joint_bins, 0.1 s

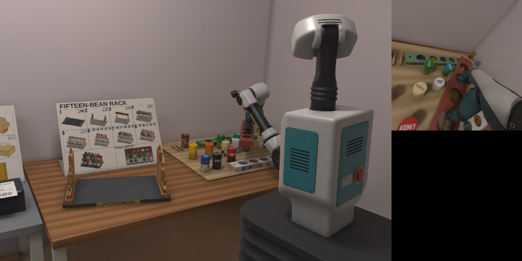R joints 52 18 85 -8 -101 39, 602 -418 143, 8 6 -99, 63 -78 0, 72, tips 15 4 125, 23 90 126, 7 91 125, -10 42 56, -22 42 51. Torso joints 290. Base. Camera -457 870 612, 71 -65 -28, -66 -75 4

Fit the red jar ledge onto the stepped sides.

130 126 130 133 128 118 151 128 128 128 129 129 128 128 128 128 128 128 128 128 128 128 128 128 128 128
